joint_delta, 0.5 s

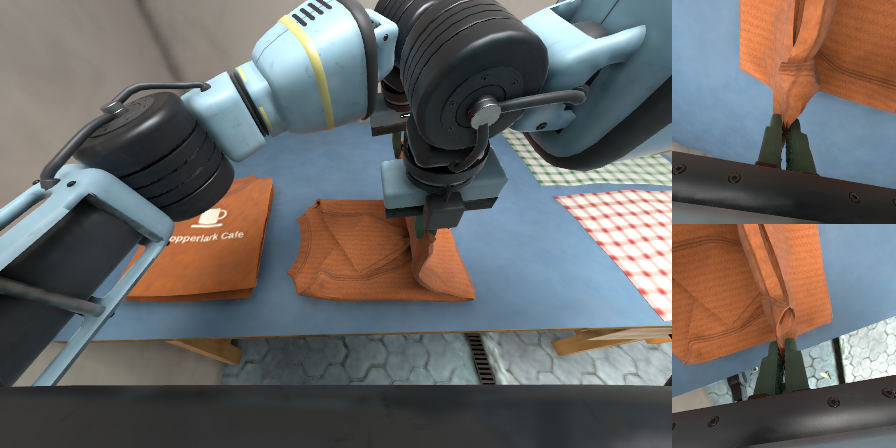R joints 144 30 -94 122 -76 99 92, 401 -129 996, 12 -22 -97, -5 -98 22, 5. L joints 124 -10 -75 54 78 -85 -118, 604 -134 990, 24 -23 -94, 4 97 -22, 7. Torso joints 359. Base. Head 0 52. Camera 206 0 1254, 62 0 -78, 0 -100 0

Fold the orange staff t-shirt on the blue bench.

R493454483482492510520495 L473547508564496524518499 B500500500 E499499
